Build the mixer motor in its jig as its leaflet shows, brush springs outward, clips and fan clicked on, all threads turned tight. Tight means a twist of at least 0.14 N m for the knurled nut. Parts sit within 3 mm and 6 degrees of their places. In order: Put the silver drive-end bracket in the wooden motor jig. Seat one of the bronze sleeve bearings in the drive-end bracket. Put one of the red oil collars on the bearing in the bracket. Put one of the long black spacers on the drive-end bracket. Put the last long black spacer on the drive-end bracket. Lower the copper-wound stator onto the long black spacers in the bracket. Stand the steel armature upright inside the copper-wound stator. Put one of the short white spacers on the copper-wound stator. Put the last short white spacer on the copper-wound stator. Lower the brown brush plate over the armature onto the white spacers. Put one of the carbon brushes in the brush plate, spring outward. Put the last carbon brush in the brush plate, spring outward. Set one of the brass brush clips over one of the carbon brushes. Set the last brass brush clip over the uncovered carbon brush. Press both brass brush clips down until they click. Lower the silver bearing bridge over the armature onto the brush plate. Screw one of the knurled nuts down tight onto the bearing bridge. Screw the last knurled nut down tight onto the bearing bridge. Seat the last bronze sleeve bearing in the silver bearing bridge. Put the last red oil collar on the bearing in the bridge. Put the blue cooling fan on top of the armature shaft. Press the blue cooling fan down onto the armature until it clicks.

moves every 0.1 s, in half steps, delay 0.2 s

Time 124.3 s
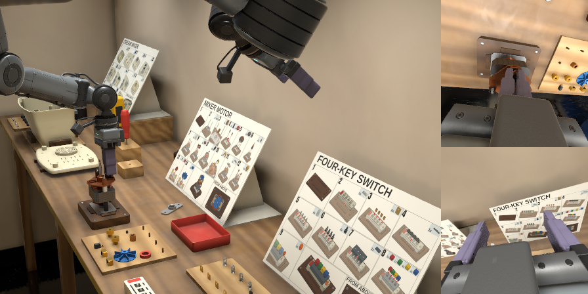C518 R538560546566565536541509409094e516516444 L420647650505599488545487412007e370562591

L498502504
L498502504502500500500
L500502502504500502500
L500504500508500504500
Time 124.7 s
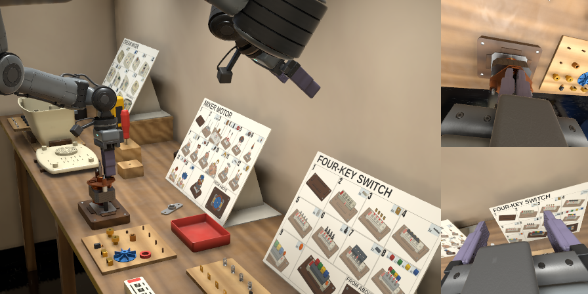C518 R538560546566565536541509409094e516516444 L420647651505599489545488411007e370561592

L500504500512500505500
L500504498512500505500
L500502498510500504500
L502502498510500504500
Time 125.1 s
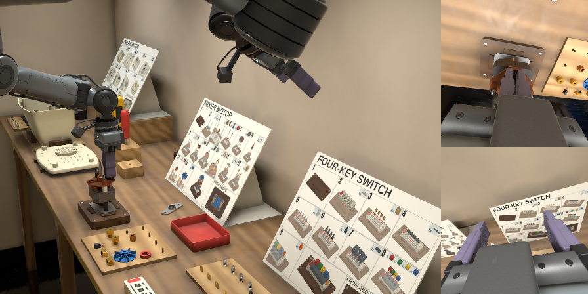C518 R538560546566565536541509409094e516516444 L420648651502600496545496411007e365561591

hold
hold
hold
hold
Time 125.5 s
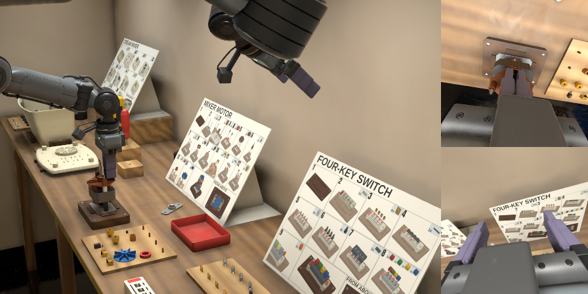C518 R538560546566565536541509409094e516516444 L420648650500600500545501411007e363561591

L500500500500500500510
L500500500500500500506
hold
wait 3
L500496500
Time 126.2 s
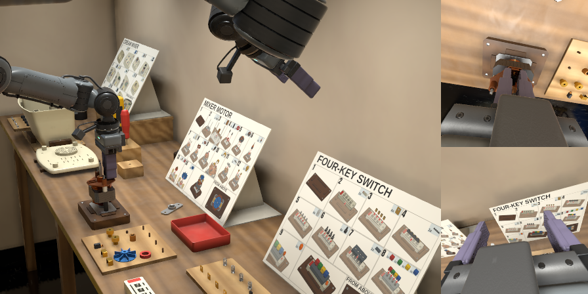C518 R538560546566565536541509409094e516516444 L420648650500600500545500411013e363561591

L500484500
L500468500
L500448500
L500438498500502500500
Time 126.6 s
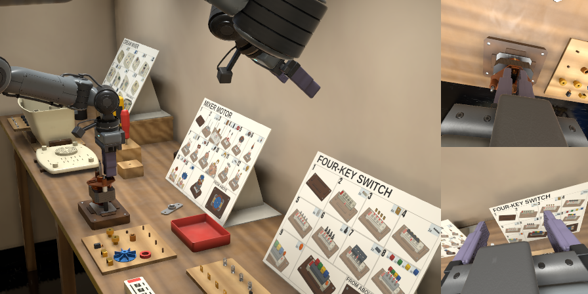C518 R538560546566565536541509409094e516516444 L420645650500600501545501411013e363562589

L500446490500514502500
L501460480500534502500
L502480462500562500500
L500500448498586500507
